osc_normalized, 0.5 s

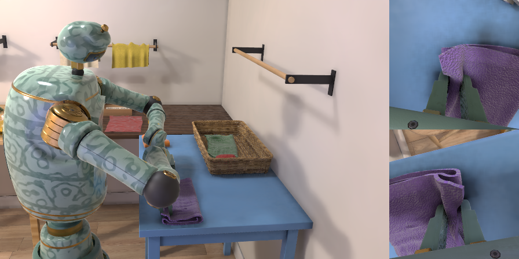R 361 -104 19, 17 1 -99, -99 1 -17, 19. L 367 88 18, 17 -1 -98, 98 -1 17, 17. Base. Camera 263 -1222 715, 16 93 -33, 99 -15 4

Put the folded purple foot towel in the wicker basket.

[0.053, 0.001, 0.004, 0.003, -0.003, 0.003, 0.90, 0.057, -0.002, 0.004, 0.005, 0.001, -0.003, 0.90, 0.000, 0.000, 0.000]
